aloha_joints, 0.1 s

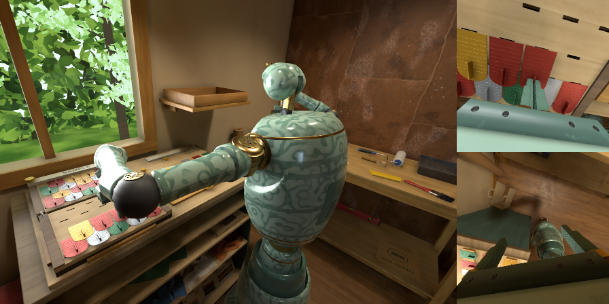R joints 154 91 -116 121 -137 150 -148, 337 -431 240, 0 1 -100, -86 -50 -1, 110. L joints 114 92 -111 105 -125 105 -19, 373 516 68, -5 0 -100, 1 -100 0, 3. Torso joints 286. Base. Camera -266 687 567, 62 -68 -40, -72 -69 6
[1.996, 1.604, -1.944, 1.834, -2.173, 1.832, -0.337, 0.03, 2.681, 1.580, -2.029, 2.112, -2.383, 2.611, -2.580, 1.00, 0.286, 0.000, 0.000, 0.000]

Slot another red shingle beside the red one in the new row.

[1.995, 1.602, -1.945, 1.832, -2.172, 1.830, -0.336, 0.22, 2.681, 1.580, -2.029, 2.112, -2.382, 2.611, -2.580, 1.00, 0.286, 0.000, 0.000, 0.000]
